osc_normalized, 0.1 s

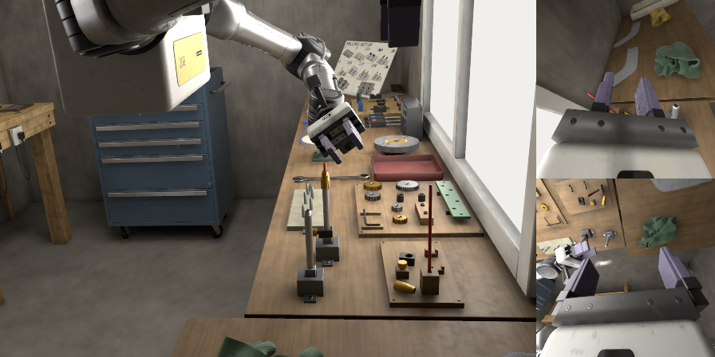R 424 -146 488, 0 0 -100, 0 -100 0, 94. L 350 7 284, 19 -97 -18, -84 -6 -55, 36. Camera 327 -931 555, -12 94 -33, 99 10 -7

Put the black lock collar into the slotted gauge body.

[0.000, 0.000, 0.000, 0.000, 0.000, 0.000, -1.00, 0.067, 0.016, -0.020, 0.079, -0.059, -0.151, 0.24]
